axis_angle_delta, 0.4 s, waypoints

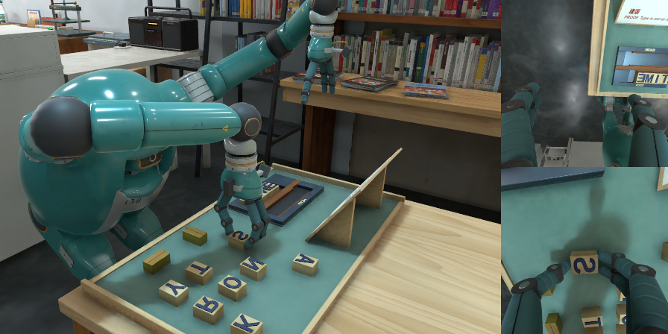R 522 -104 776, 0 -1 -100, 100 -6 0, 40, tips 0 -29 145, 12 28 147, -12 28 147. L 464 340 974, 0 0 -100, 0 -100 0, 126, tips 0 75 145, 12 -74 147, -12 -74 147. Base. Camera 953 -725 1242, -51 77 -39, 83 56 1

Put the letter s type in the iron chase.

right position: -0.1 -0.1 0.0; rotation: 0.00 0.06 1.00 0.5; gripper: 2.2; thumb: 0.0 1.0 -0.2; index: 0.0 -0.9 -0.2; middle: 0.0 -0.9 -0.2
left position: 0.0 0.0 0.0
base: 0.0 0.0 0.0
